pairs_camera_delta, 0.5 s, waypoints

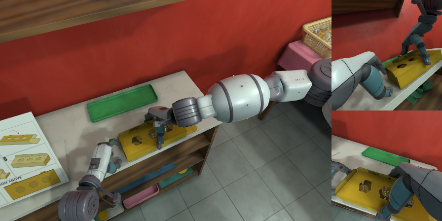R -54 91 852, -25 73 64, -40 -68 62, 99, tips 21 -13 151, 29 105 155, 6 107 155. L -189 169 800, 23 7 97, 13 99 -11, 30, tips 21 -26 153, 21 -97 155, 9 -54 93. Base. Camera 782, -1 -59 -81

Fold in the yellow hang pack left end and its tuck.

R: position x=+0 y=+0 z=+0 rotation rx=+0.2 ry=-0.1 rz=-0.1 grip=-15 thumb thumb_x=-3 thumb_y=+19 thumb_z=+3 index index_x=+0 index_y=-19 index_z=-1 middle middle_x=+0 middle_y=-11 middle_z=-1 | L: position x=+10 y=-3 z=-1 rotation rx=-0.3 ry=-8.6 rz=-11.1 grip=-4 thumb thumb_x=-1 thumb_y=+0 thumb_z=+0 index index_x=+1 index_y=+7 index_z=-1 middle middle_x=+0 middle_y=+0 middle_z=+0 | base forward=+0 left=+0 turn_left=+0.0
